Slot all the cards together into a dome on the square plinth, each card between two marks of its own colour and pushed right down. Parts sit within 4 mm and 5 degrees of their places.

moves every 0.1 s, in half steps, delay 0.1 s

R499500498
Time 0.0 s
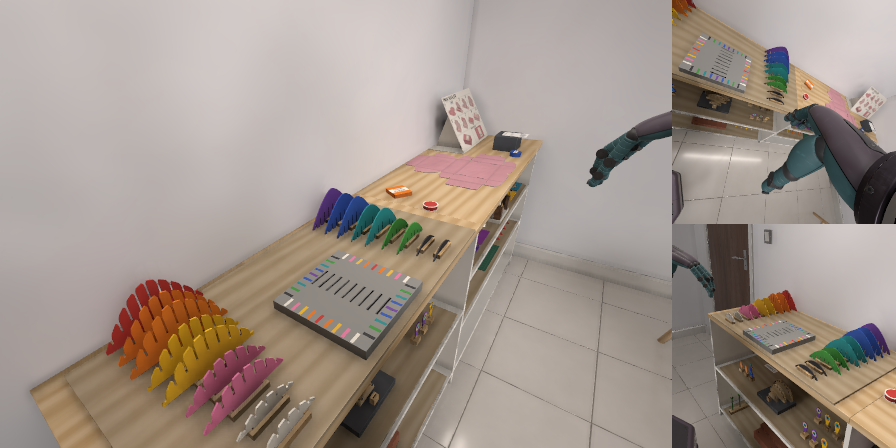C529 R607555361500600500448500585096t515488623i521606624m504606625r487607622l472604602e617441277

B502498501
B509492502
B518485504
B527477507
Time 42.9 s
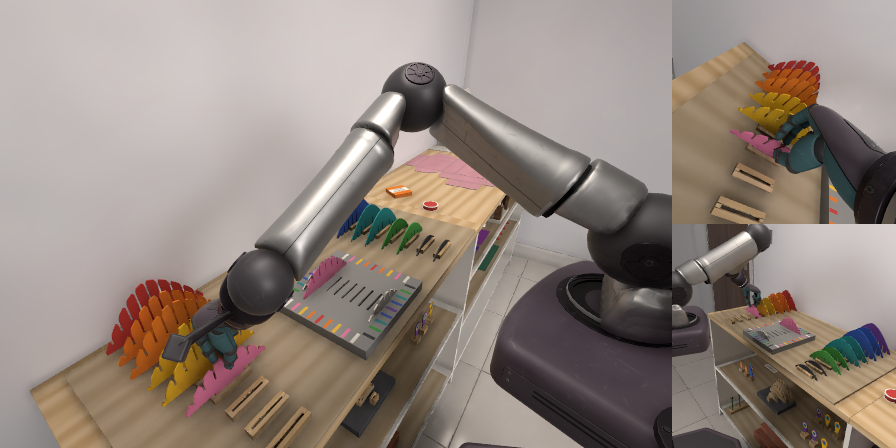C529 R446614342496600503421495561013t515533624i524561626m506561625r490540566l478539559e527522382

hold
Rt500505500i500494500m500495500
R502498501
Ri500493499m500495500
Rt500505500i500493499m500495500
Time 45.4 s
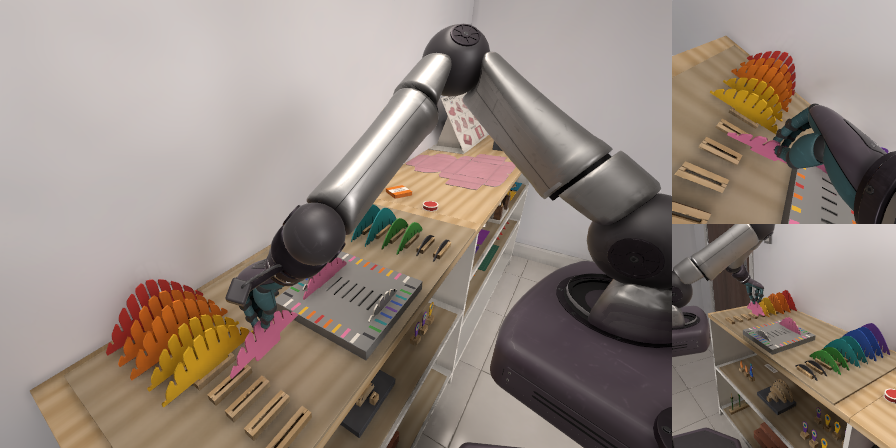C529 R466603356495600503421494561000t515540624i525552625m506554625r490542556l478542551e549509392

R613482570e622452526
R614484572e628456518
R616486572500502500500e631458509
R616488572500504500500e635462500
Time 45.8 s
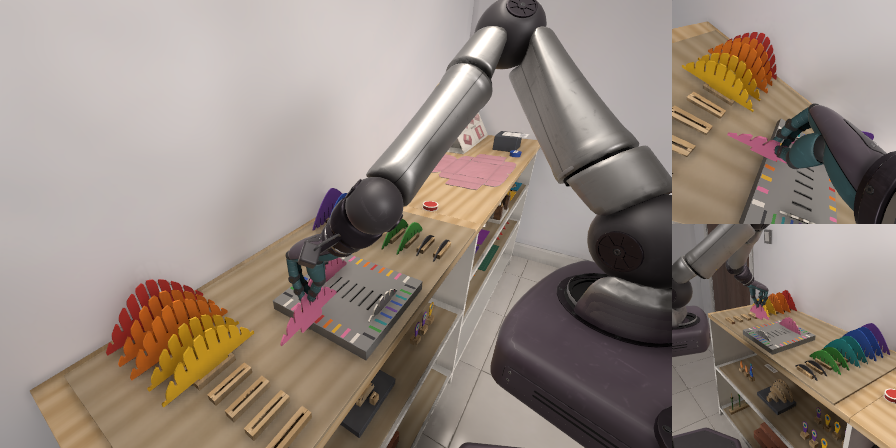C529 R486600368494600503422494562000t515540624i525552625m506554625r490543556l478542551e571500396

R613492570e637468491
R610496567e633476486
R600504561500502500500e620486485
R585512553e599496489
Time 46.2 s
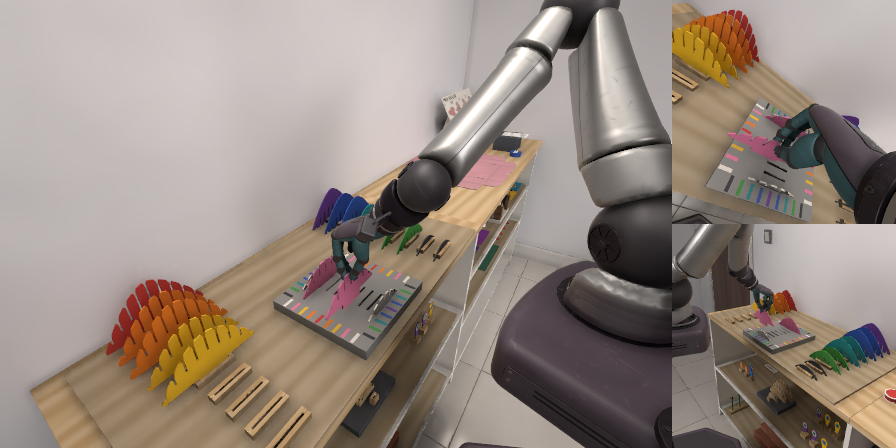C529 R504600380494600503423494563000t515540624i525552625m506554625r490543556l478542551e594496394

R563522540
R540528524
R520526511
hold
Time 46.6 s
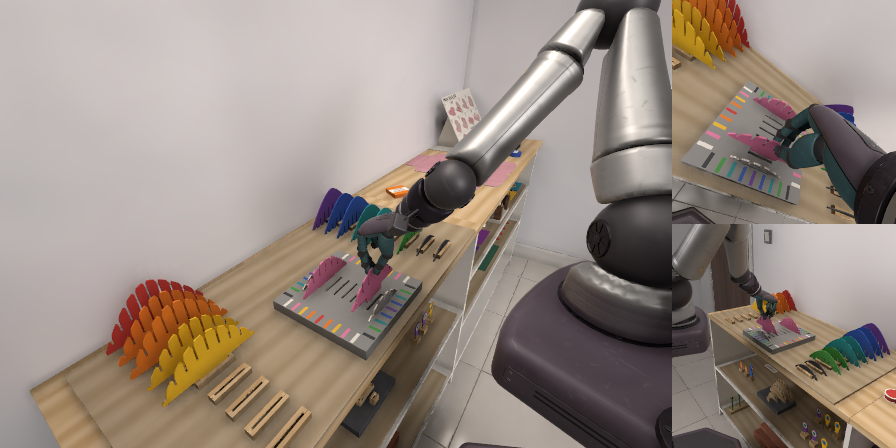C529 R513604386494600503423494564000t515540624i525552625m506554625r490543556l478542551e602498395

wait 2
R501500498
hold
R502500499
R502504499501502502500
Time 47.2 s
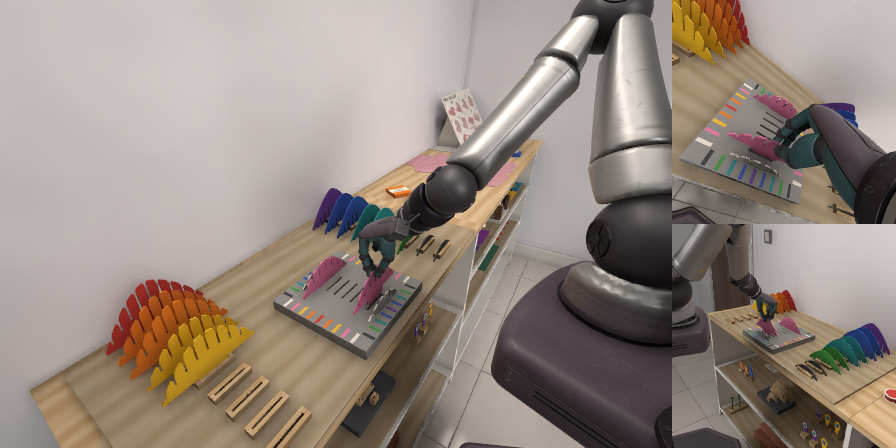C529 R513605386494600503423494564000t515540624i525552625m506554625r490543556l478542551e602499396

R502508499503502503500
R502512499
R502512499
R502512499
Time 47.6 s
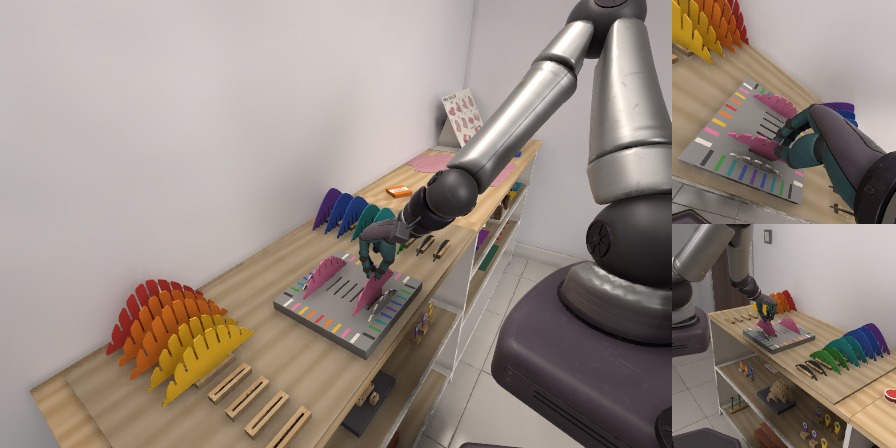C529 R513607386493600504424492564000t515540624i525552625m506554625r490543556l478542551e601502399

R502512499
R502512499
R501512498t503516494i496490496
R501512498
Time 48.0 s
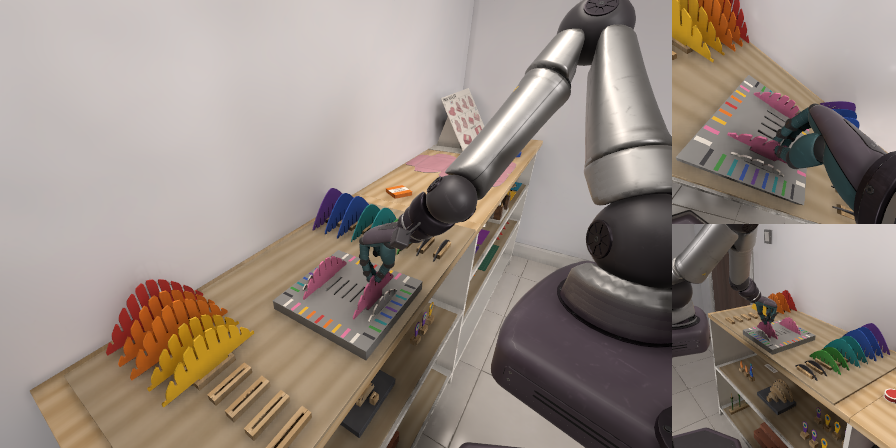C529 R513609386493600504424492564000t515540624i524552625m506554625r490543556l478542551e600504401

R501514498
R502516499
R502518499
R502518499
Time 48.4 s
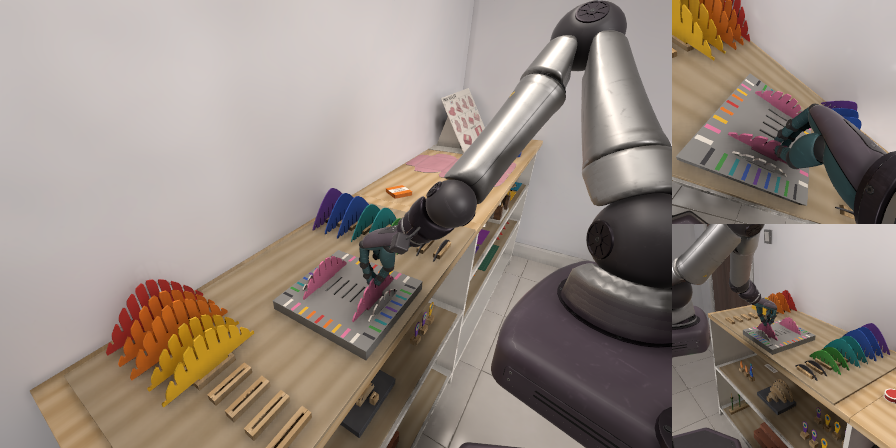C529 R513611386493600504424492564000t515540624i523552625m506553625r490543556l478542551e599506403

R502516499
hold
R502498499
hold
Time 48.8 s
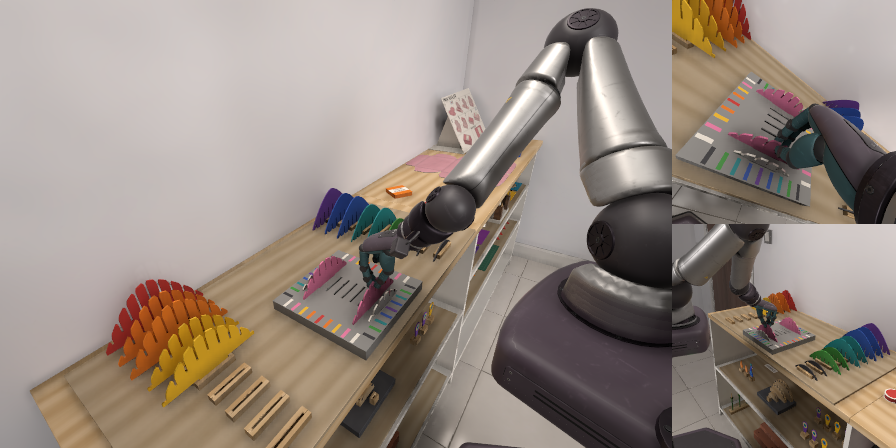C529 R513612386492600504424492564000t515540624i523552625m506553625r490543556l478542551e598507404

hold
R502500499
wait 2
Rt502513496i499492497m499494498
R502498499t501505499i500497499m500498499
R502494499t500499500i500501500m500501500
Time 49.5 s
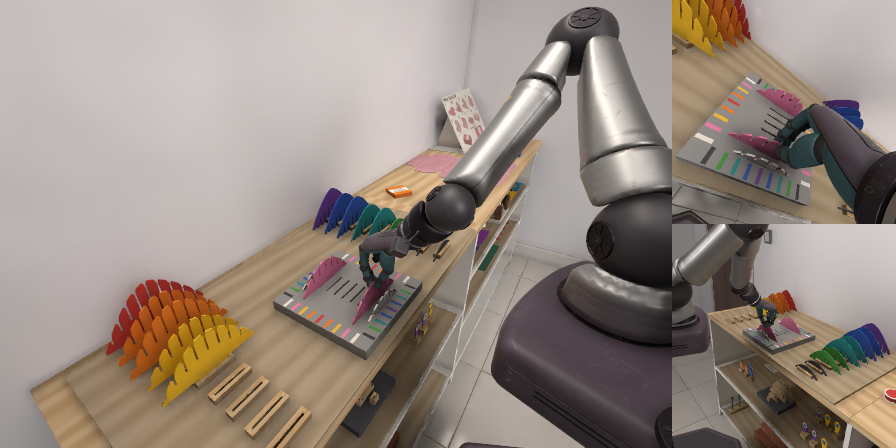C529 R513612386493600504424492564000t515539625i524553626m506554625r490543556l478542551e598507404

R502486499t500497500i500503500m500503500
R500470500t500495500i500505500m500505500
R495452495t500493500i499508500m500506500r500498503l500499501
R468446482t500496500i500506500r500498506l500498505
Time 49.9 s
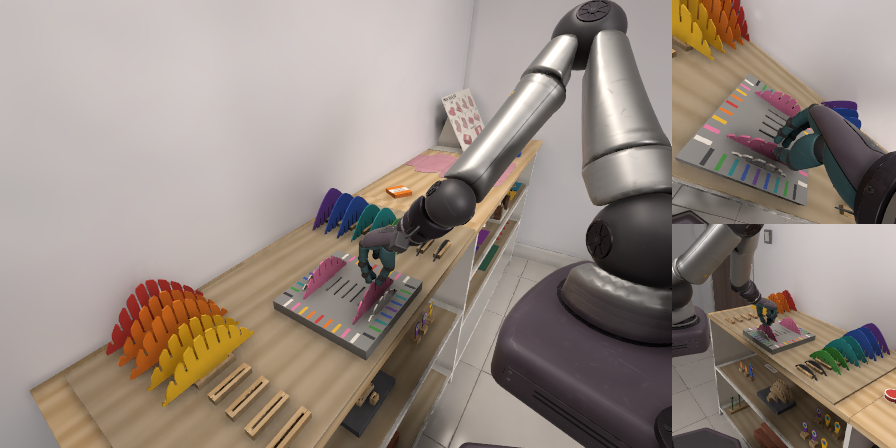C529 R512606386493600504424492564011t515533625i523559626m506559625r490541557l478541551e600503400

R435446466r500498506l500498504
R404456454r500500503l501499506
R389464446499498498500r500500502
R382474442r500499503l501500504
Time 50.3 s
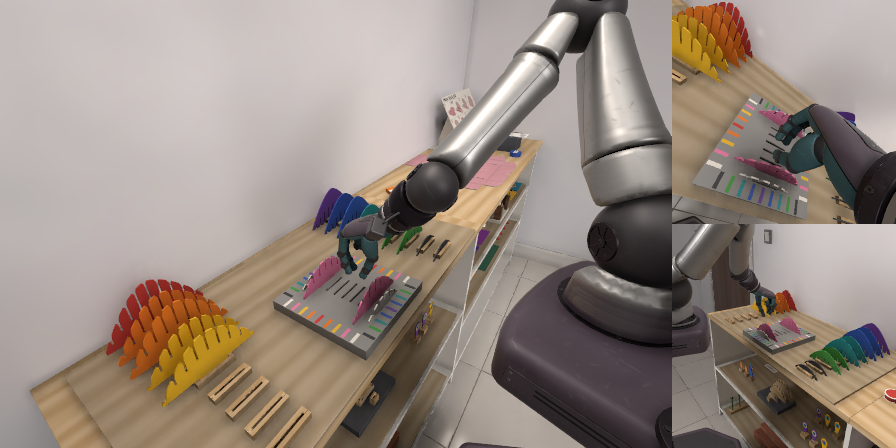C529 R499600380493600504424492564013t515533624i524561626m506561626r490541562l479539557e588498396

R381480440l500500502e377518497
R379486440500498500500r500500502e377528497
R379490440499496498500r500500502e379536492
R379492440r500501501e380538486
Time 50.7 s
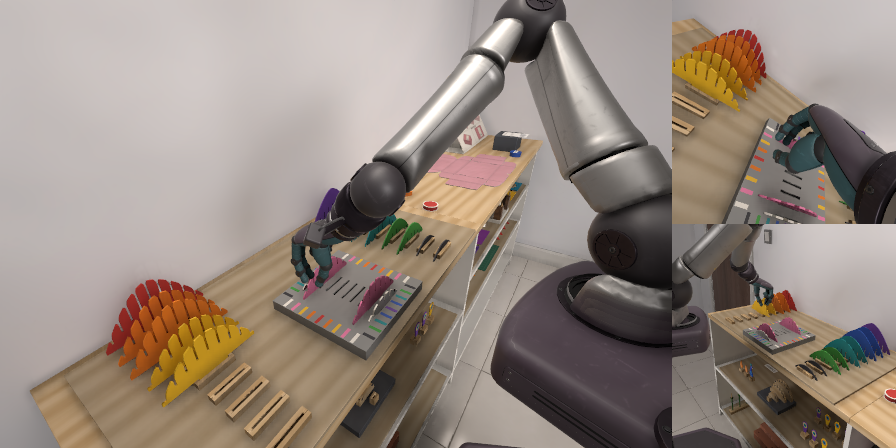C529 R477597369494600504423493563013t515533624i524561626m506561626r490540565l478539559e566502395

R379498440e382542479
R379502440500498500500e384546472
R380506442e388552465
R384512443500498500500e395554459
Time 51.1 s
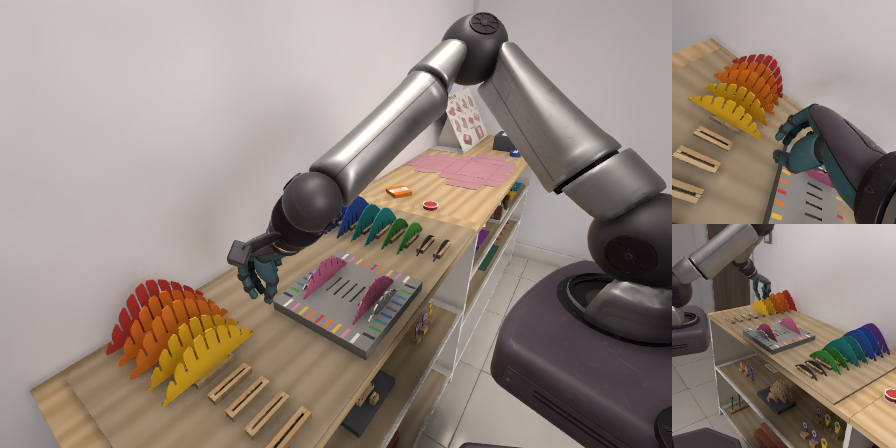C529 R453597358496600503422495562013t515533624i524561626m506561626r490540566l478539559e546510391

R391518445500498500500e403556457
R411530456e416554461
R433540467e433552469
R462546482
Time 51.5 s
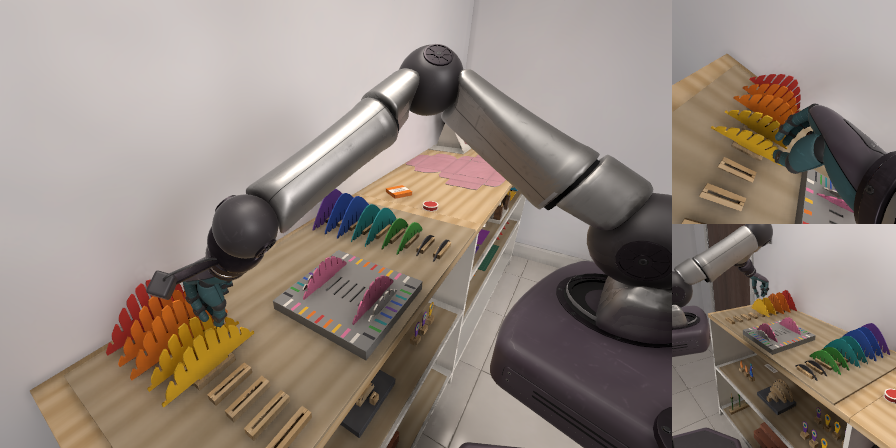C529 R438603351496600503421495561013t515533624i524561626m506561626r490540566l478539559e531519384

R483542490
R498526499
R502512499
hold
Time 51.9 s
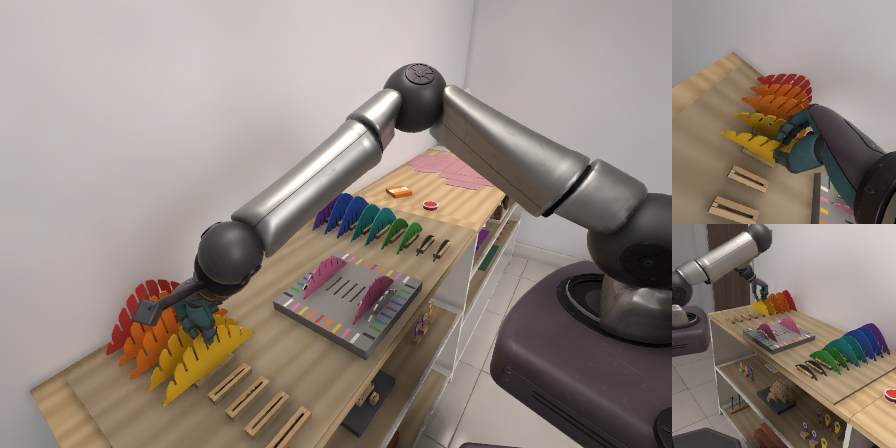C529 R436608350496600503421495561013t515533624i524561626m506561626r490540566l478539559e527523383

hold
hold
R504496499500498500500t500505500i500495500m500494500
hold
Rt500505500i500494500m500494500
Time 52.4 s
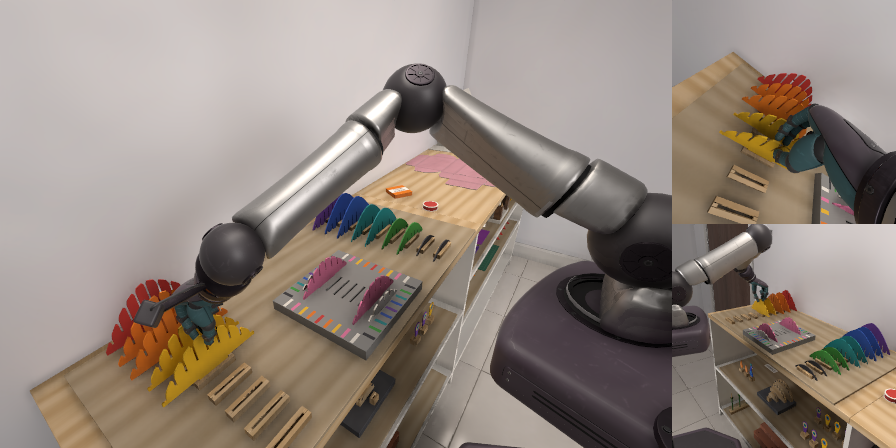C529 R437608350496600503421495561005t515537625i524557626m506556626r490540566l478539559e528523383

Rt500505500i500494500m500494500
Rt500505500i500494500m500495500
R502496499t500502500i500496500m500499500
R502488499t500507497i499497498m500497497
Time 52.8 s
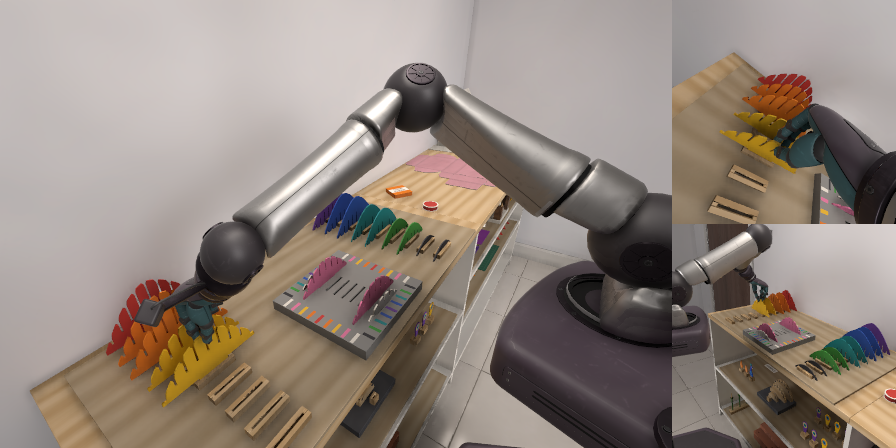C529 R437608350496600503421495561000t515538625i524553626m507553626r490540566l478539559e528522383

R502480499t501514494i498495497m499494496r500500497l500500498
R504466499t502518492i498493496m499492495l501500497
R504460499t502517493r500500497
R504468499t502516494i498492497m499491496r500500497l501501498
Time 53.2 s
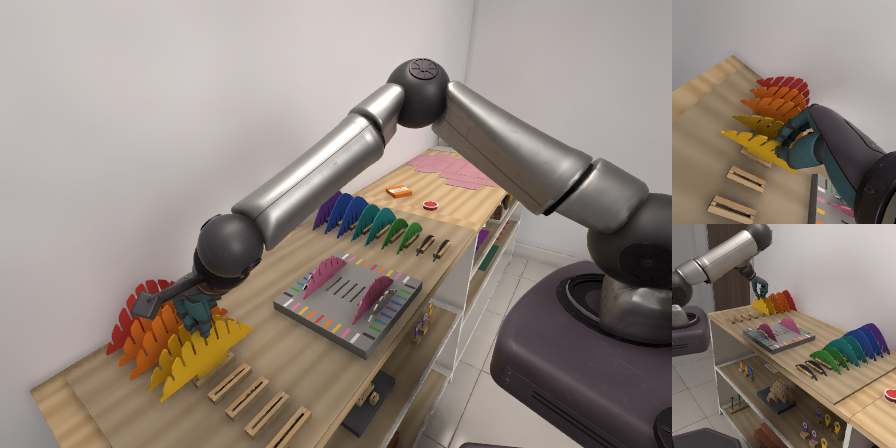C529 R437603350496600503421495561000t515540624i524553625m506553625r490540562l479540556e529520383

Rr500500497l501500498
Rl500500498
Rm500492496r500500497l500500498
hold
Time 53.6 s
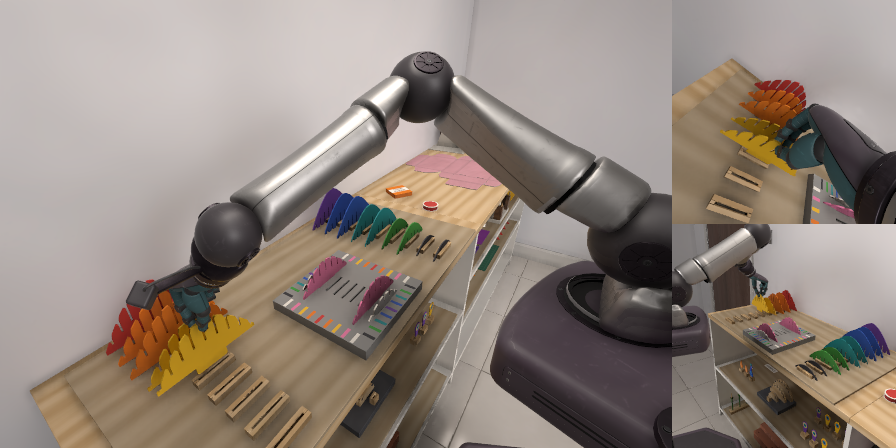C529 R437601350496600503421495561000t515540624i523553625m506552625r490540560l479540554e530519383

Rr500501497l500501498
R510494507
R524488520e522492519
R544478540r499501499l500501499e545480533
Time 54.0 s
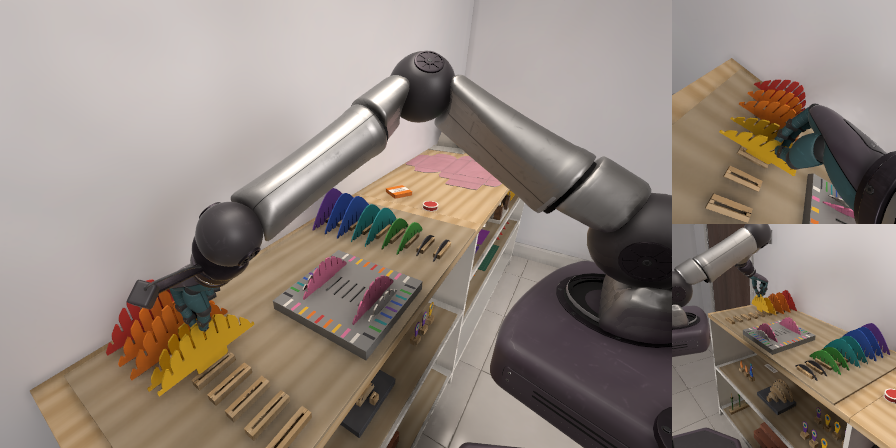C529 R439600352496600503421495561000t515540624i523553625m506552625r490541557l479541552e531518384

R562470559500498500500e566468544
R577462574e588456546
R590462583r500502499l500500499e602452546
R595462586501498502500e612454543
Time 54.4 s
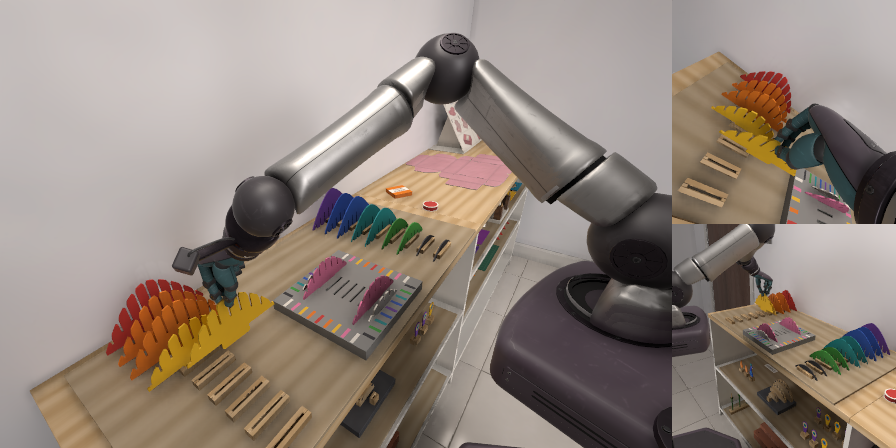C529 R449595363496600503420494560000t515540624i523553625m506552625r490542556l478542551e545511391

R598464589e618454537
R598468589502498501500e623458530
R598472591e624464521
R599478593502498499500e625470517
